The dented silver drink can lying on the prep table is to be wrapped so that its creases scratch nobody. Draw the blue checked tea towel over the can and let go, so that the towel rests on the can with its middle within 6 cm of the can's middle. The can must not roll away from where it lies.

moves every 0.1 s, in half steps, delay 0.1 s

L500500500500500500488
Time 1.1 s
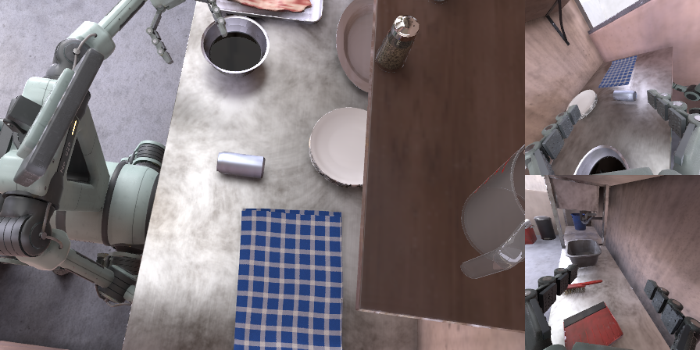C570 R518840306546530583585510449116e420845297 L479723402546535418411524461116e442775494

L504494488503500501500
L511484472506500504500
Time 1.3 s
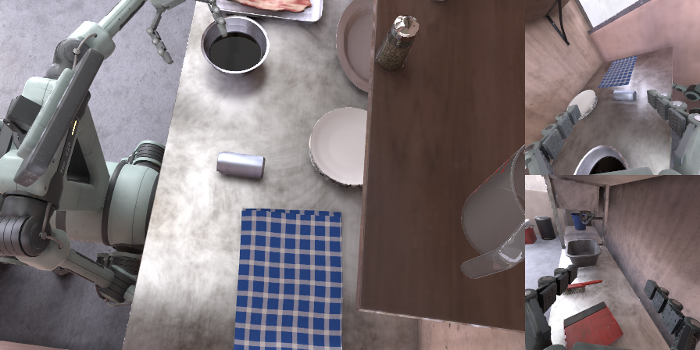C570 R518840306546530583585510449116e420845297 L479723401546535418411524461116e442775494

L521470454507502506500
L527460436509502507500
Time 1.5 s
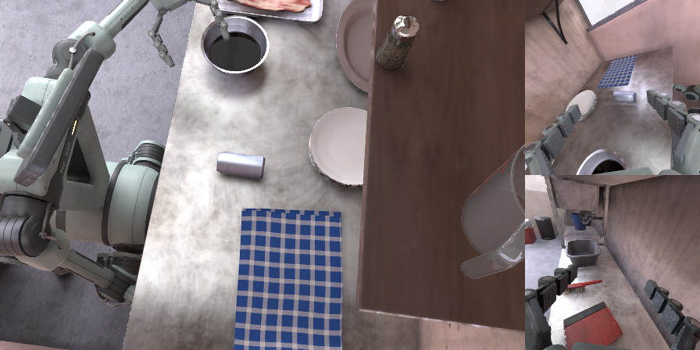C570 R518840306546530583585510449116e420845297 L481721397544538419411523462112e446772492

L530460422512500510500
L533460417515500511500
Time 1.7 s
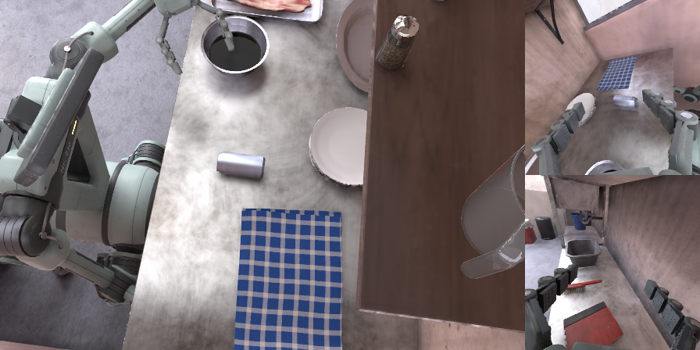C570 R518840306546530583585510449116e420845297 L484716389542543420409522464104e456764485

L534466414514502510500
L535474412514502510500
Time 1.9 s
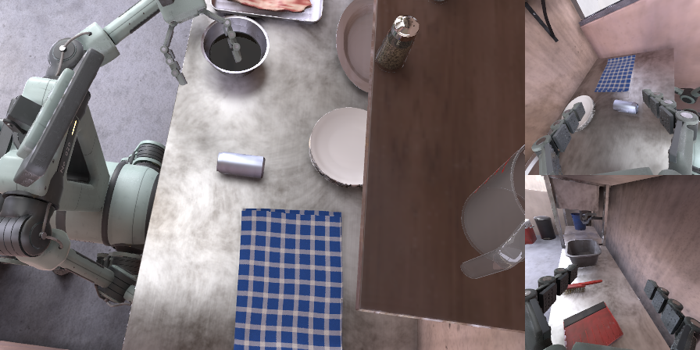C570 R518840306546530583585510449116e420845297 L488712380539550423408520466104e465755475

L536484409515500511500
L537494407513500512500
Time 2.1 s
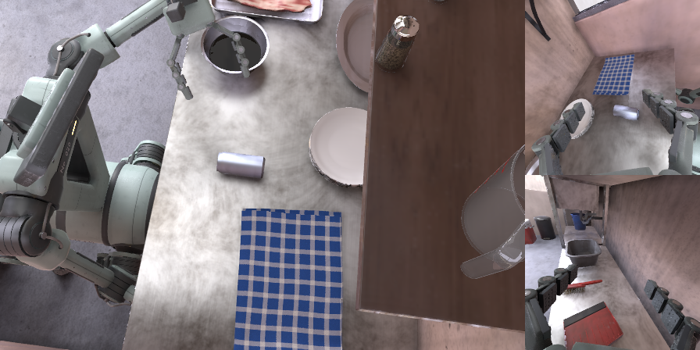C570 R518840306546531583585510449116e420845297 L492709370536557426407518468104e471747465

L540506408513500512500
L538514409513500512500
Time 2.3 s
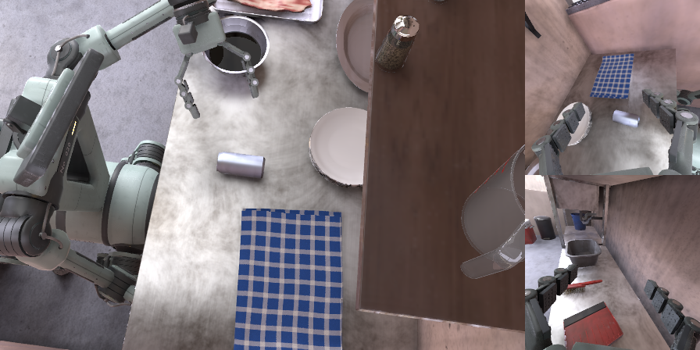C570 R518840306546530583585510449116e420845297 L496709359533563430406515469104e475741455

L536524409512502510500
L537534411512502508500
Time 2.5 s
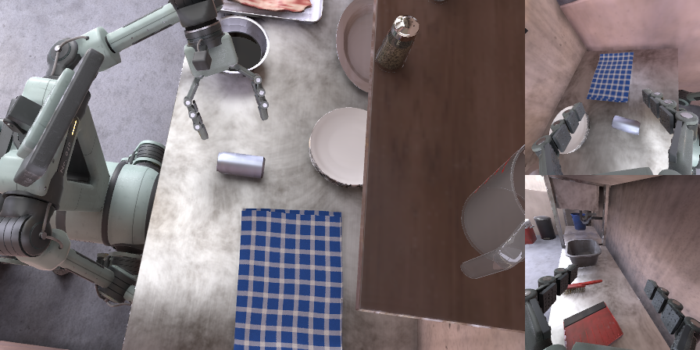C570 R518840306546530583585510449116e420845297 L500711349530569434405512470104e478737445

L538542415510500509500
L535548418509500507500
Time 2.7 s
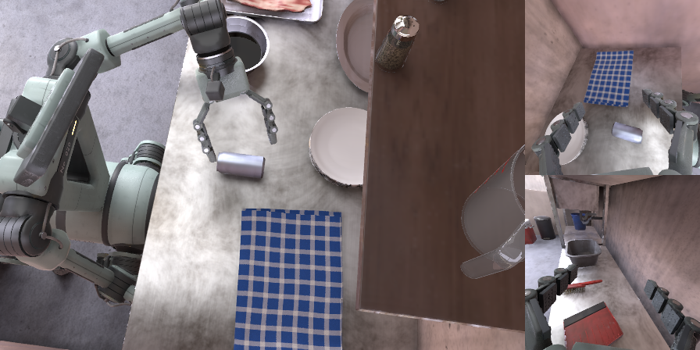C570 R518840306546530583585510449116e420845297 L504715339526573437405510471104e479734436

L532554421509502507500
L531560424509502507500
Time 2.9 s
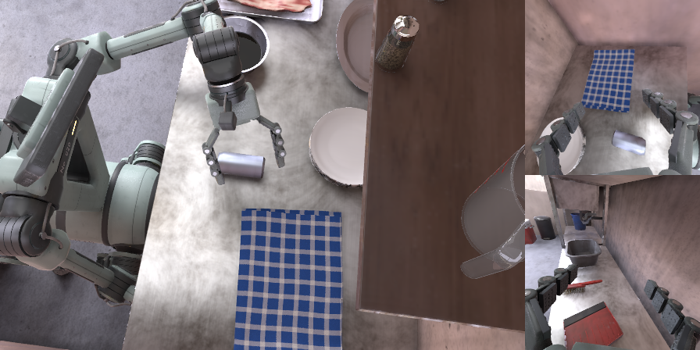C570 R518840306546530583585510449116e420845297 L508721330524577441404508472104e480734428

L533564428509500507500
L531568430507500508500
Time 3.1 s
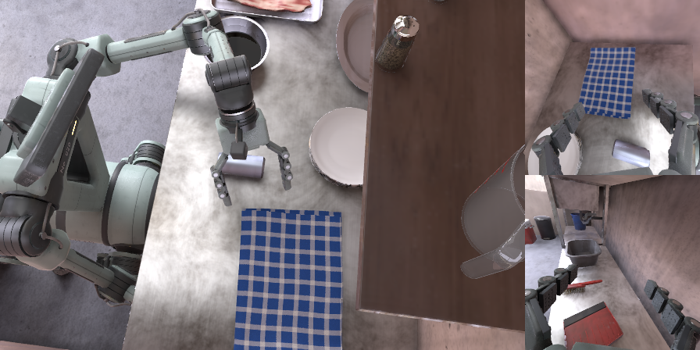C570 R518840306546530583585510449116e420845297 L511727322521580444404507473104e481734420

L528572432507500508500
L528574434507500508500
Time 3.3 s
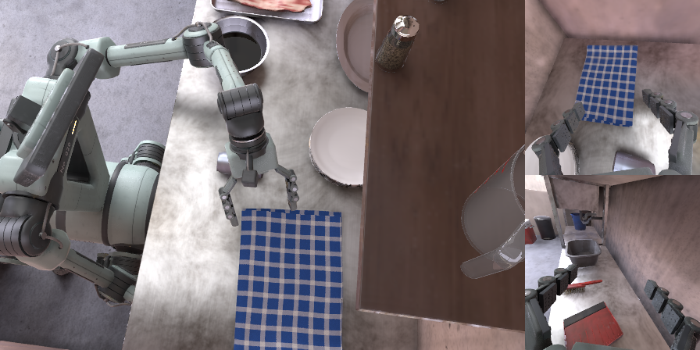C570 R518840306546530583585510449116e420845297 L515735314519583447404504473104e481736413

L526572439507502506500
L524570444507502506500
